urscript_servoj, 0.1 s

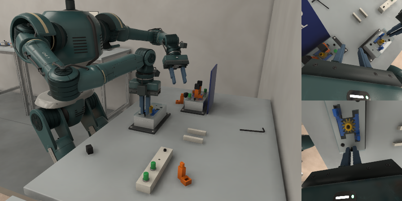R joints 70 22 -76 100 -107 99 -29, 427 -47 74, 0 -1 -100, 97 23 0, 8. L joints 66 68 -69 122 -104 54 8, 466 187 143, 45 -46 -77, -72 -70 0, 40. Torso joints 412. Base. Camera 868 -778 438, -46 81 -35, 87 50 1
servoj([1.2215, 0.3837, -1.3253, 1.7455, -1.8755, 1.7358, -0.5062]) # right
rq_move(235) # right
servoj([1.1526, 1.1833, -1.2113, 2.1324, -1.8075, 0.9339, 0.1446]) # left
rq_move(162) # left
set_torso([0.412])
set_base([0.000, 0.000, 0.0000])

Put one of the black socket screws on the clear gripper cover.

servoj([1.1998, 0.3794, -1.3012, 1.7435, -1.8937, 1.7569, -0.0396]) # right
rq_move(255) # right
servoj([1.1512, 1.1826, -1.2124, 2.1322, -1.8101, 0.9326, 0.1453]) # left
set_torso([0.413])
set_base([0.000, 0.000, -0.0004])
